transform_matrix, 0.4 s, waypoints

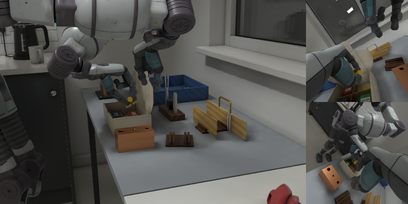R 668 -352 211, 3 21 -98, -66 74 14, 22, tips 21 28 153, 22 87 155, 8 54 93. L 579 -218 130, 44 20 -87, -75 -45 -48, 2, tips 22 -42 152, 29 -73 155, 9 -56 79. Base. Camera 747 -1378 440, -7 96 -27, 100 6 -3
right matrix: -0.753 -0.657 0.035 0.668 -0.637 0.742 0.210 -0.352 -0.163 0.136 -0.977 0.211; gripper: 0.022; thumb: 0.021 0.028 0.153; index: 0.022 0.087 0.155; middle: 0.008 0.054 0.093
left matrix: 0.486 -0.754 0.442 0.579 -0.873 -0.445 0.199 -0.218 0.047 -0.482 -0.875 0.130; gripper: 0.002; thumb: 0.022 -0.042 0.152; index: 0.029 -0.073 0.155; middle: 0.009 -0.056 0.079
base: 0.000 0.000 0.000

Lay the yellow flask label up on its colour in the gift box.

right matrix: -0.756 -0.653 0.037 0.668 -0.633 0.744 0.215 -0.353 -0.168 0.139 -0.976 0.212; thumb: 0.021 0.029 0.153
left matrix: 0.562 -0.723 0.402 0.587 -0.827 -0.500 0.256 -0.212 0.016 -0.477 -0.879 0.120; gripper: 0.000; thumb: 0.028 -0.066 0.143; index: 0.029 -0.047 0.144; middle: 0.009 -0.055 0.080
